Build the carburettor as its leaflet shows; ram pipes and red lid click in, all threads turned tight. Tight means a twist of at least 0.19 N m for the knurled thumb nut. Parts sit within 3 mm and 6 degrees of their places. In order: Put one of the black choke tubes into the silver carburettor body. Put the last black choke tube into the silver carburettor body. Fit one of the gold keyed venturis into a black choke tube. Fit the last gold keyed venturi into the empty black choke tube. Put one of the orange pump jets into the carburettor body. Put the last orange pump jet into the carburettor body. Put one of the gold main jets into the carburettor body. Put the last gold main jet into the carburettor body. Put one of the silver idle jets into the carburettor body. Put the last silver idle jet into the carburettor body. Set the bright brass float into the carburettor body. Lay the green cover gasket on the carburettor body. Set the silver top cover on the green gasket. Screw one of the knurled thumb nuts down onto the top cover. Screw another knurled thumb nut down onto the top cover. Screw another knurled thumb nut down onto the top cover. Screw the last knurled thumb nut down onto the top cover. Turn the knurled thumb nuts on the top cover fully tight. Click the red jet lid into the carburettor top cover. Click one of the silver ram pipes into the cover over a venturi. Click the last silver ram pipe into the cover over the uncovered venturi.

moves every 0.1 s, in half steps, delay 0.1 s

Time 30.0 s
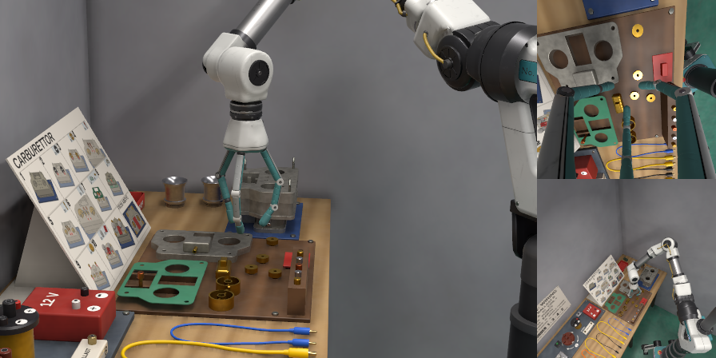C516 R490637646501600501566500425054t500467700i529516700m472517700e534506697

R474524373499540502500
R478524381497538501500
R482522393497534501500
R488526421497524501500
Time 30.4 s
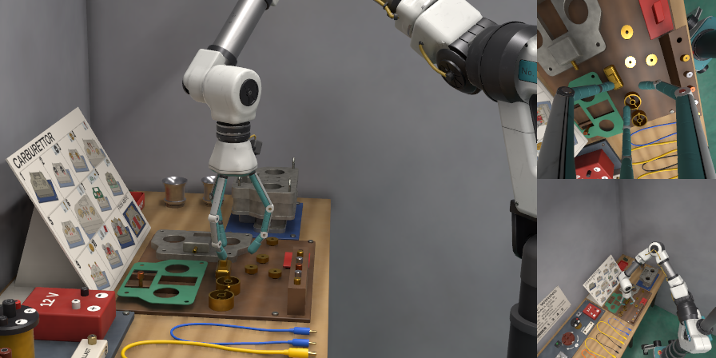C516 R485642625500600501548501412054t500467700i529516700m472517700e519504676

R493528450497516501500
R499522478
R501510492
hold
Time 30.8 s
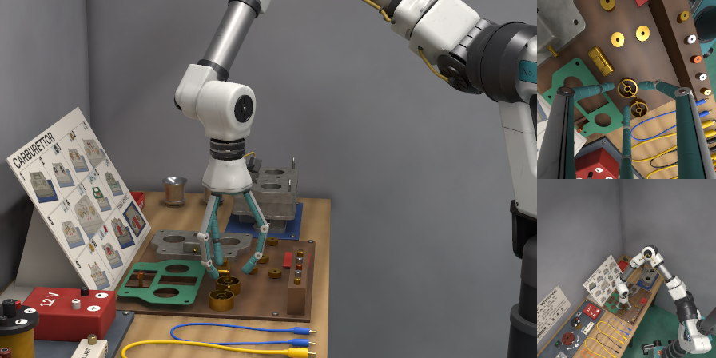C516 R484646619500600500541500409054t500467700i529516700m472517700e514506669

hold
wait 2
R504498501
R504496501
hold
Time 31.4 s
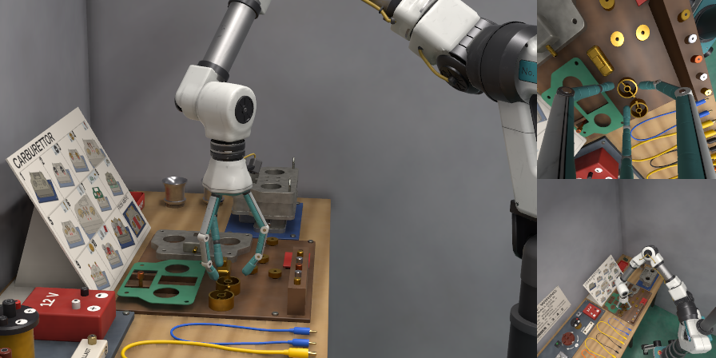C516 R484646619500600500541500409054t500467700i529516700m472517700e514506669

hold
hold
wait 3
R504510499
R506522500500498500500
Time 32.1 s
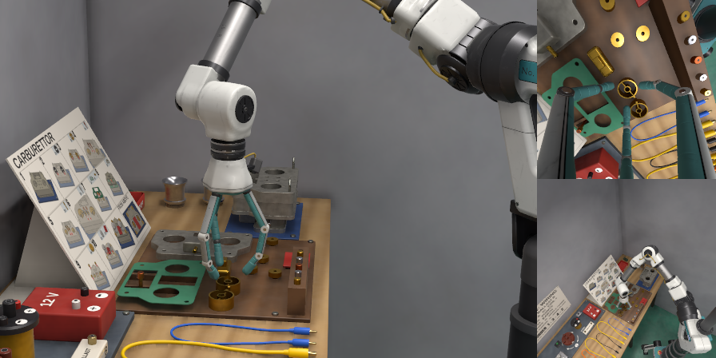C516 R484646619500600500541500409054t500467700i529516700m472517700e514506669

R507530498
R507528498t500503500i497499500m503498500
R505518498t500505500i495498500m505497500
R504510499t500505500i495498500m505497500
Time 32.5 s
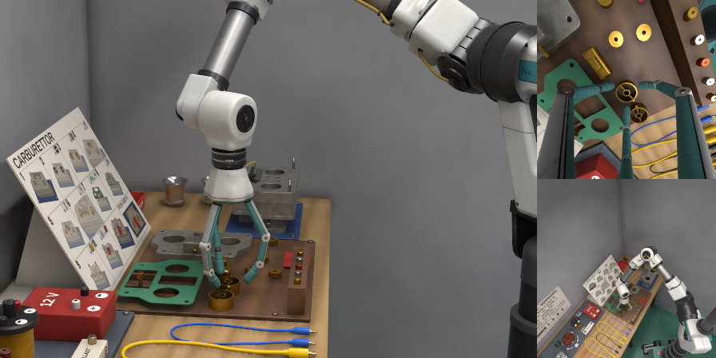C516 R485651619500600500542500409050t500468700i528516700m473516700e512509667

Rt500505500i495497500m505497500
Rt500505500i495497500m505497500
Rt500505500i495497500m501499500
Rt500503500i496498499m504497499
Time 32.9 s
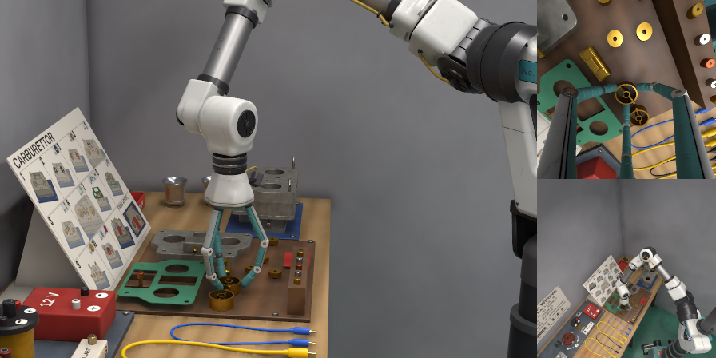C516 R485652619500600500542500409040t500474700i522513700m477514700e512509667

Rt500508497i490494496m511493496
R503496499t500510497i487492496m515491495
R503490499i488492496
R502482501500498500500m513492496
R505466508500496500500
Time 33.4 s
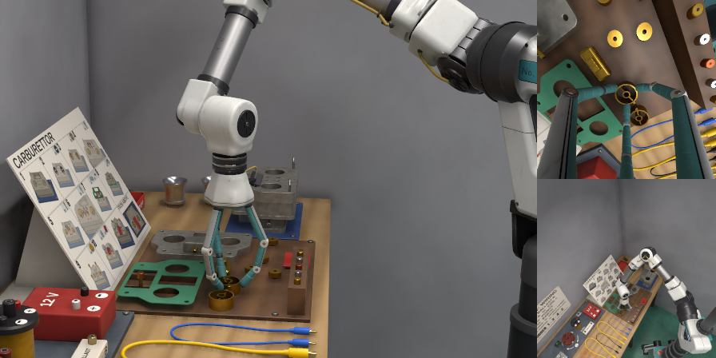C516 R485652619500600500542500409038t500474699i522513699m478513699e512508668

R507452522500492500500i488493496
R512446538500486500500
R514446556500480500500
R519454582502472501500t500511497i485492495m516490495
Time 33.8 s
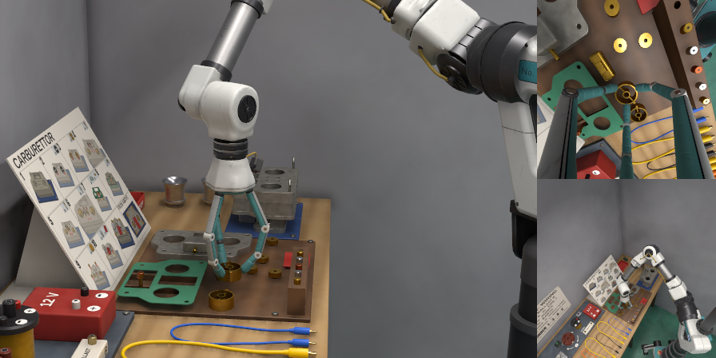C516 R486644623500600500547500412038t500474699i522513699m478513700e519505677

R522458604502466501500t500513496i483491494m517489494
R526464620502460501500i483490494m518489494
R528466627500456500500
R529466630500454500500
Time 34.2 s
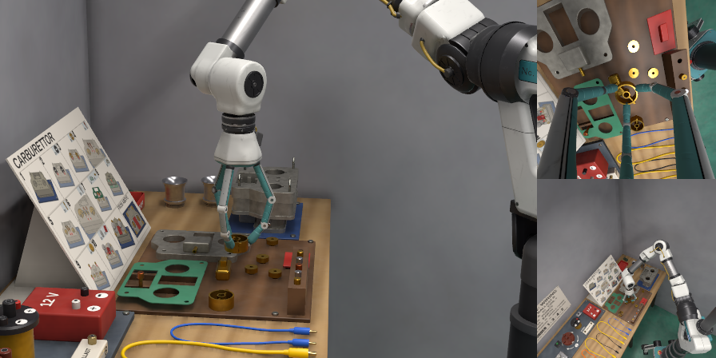C516 R489637642500600500565500424037t500475699i521513699m478513699e534506697

R529466630503454499500
R529466630503454499500
R527464629503454499500
R527464631502454501500
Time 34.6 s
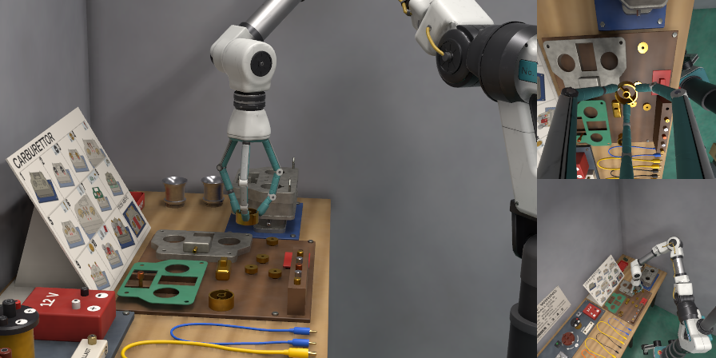C516 R494632665500600499583499445037t500475699i521513699m478513699e553505710

R528466634502454501500
R530472634502454501500
R528478634502454501500
R528486634502454501500
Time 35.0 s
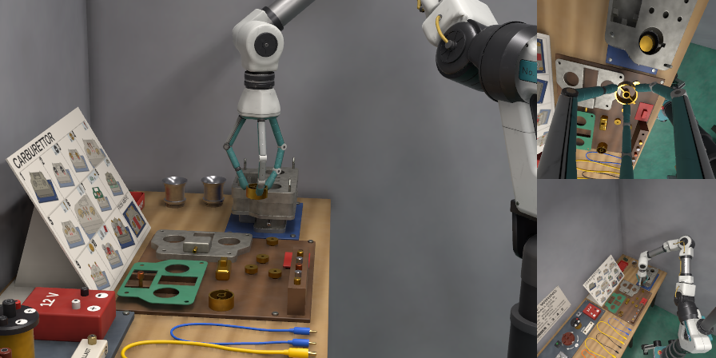C516 R498627689500600499595500470037t500475699i521513699m478513699e570503715

R527490636502454501500
R529494636503452499500
R527494636503452499500
R527496629502454501500
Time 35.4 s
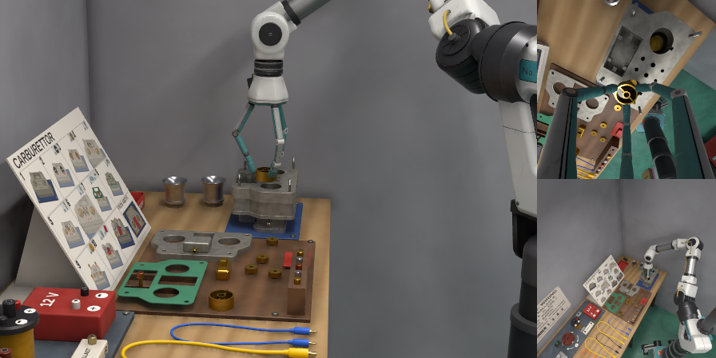C516 R503626713500600500600500498037t500475699i521513699m478513699e581506719

R524496620502458501500
R521502593502468501500
R513508562502476501500
R508510531
